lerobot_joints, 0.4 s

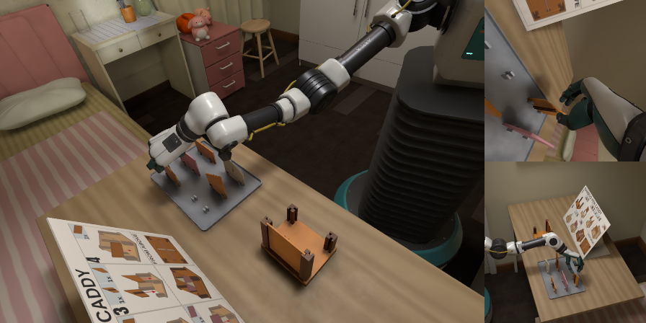R joints 60 34 46 -12 -60 -12, 591 -687 99, -22 -61 -77, 94 -34 0, 22, tips 15 28 124, 24 65 126, 6 65 125, -10 40 66, -21 39 59. Torso joints 221. Base. Camera 932 -211 601, -59 -39 -71, -45 89 -11
{"j1.pos": 59.8, "j2.pos": 34.1, "j3.pos": 46.1, "j4.pos": -12.4, "j5.pos": -60.1, "j6.pos": -11.5, "grip.pos": 23, "thumb_x.pos": 15.2, "thumb_y.pos": 28.0, "thumb_z.pos": 124.4, "index_x.pos": 23.5, "index_y.pos": 65.2, "index_z.pos": 125.9, "middle_x.pos": 6.0, "middle_y.pos": 65.2, "middle_z.pos": 125.2, "ring_x.pos": -9.8, "ring_y.pos": 40.0, "ring_z.pos": 65.9, "little_x.pos": -21.1, "little_y.pos": 39.0, "little_z.pos": 59.2, "t1.pos": 220.9, "forward.pos": 0.0, "left.pos": 0.0, "turn_left.pos": 0.0}

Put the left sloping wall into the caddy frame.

{"j1.pos": 58.3, "j2.pos": 33.2, "j3.pos": 42.6, "j4.pos": -13.7, "j5.pos": -55.6, "j6.pos": -8.9, "grip.pos": 8, "thumb_x.pos": 15.2, "thumb_y.pos": 35.0, "thumb_z.pos": 124.4, "index_x.pos": 23.5, "index_y.pos": 55.0, "index_z.pos": 125.4, "middle_x.pos": 6.0, "middle_y.pos": 57.5, "middle_z.pos": 125.1, "ring_x.pos": -9.9, "ring_y.pos": 39.9, "ring_z.pos": 65.6, "little_x.pos": -20.8, "little_y.pos": 39.0, "little_z.pos": 59.2, "t1.pos": 220.9, "forward.pos": -0.1, "left.pos": 0.0, "turn_left.pos": 0.0}
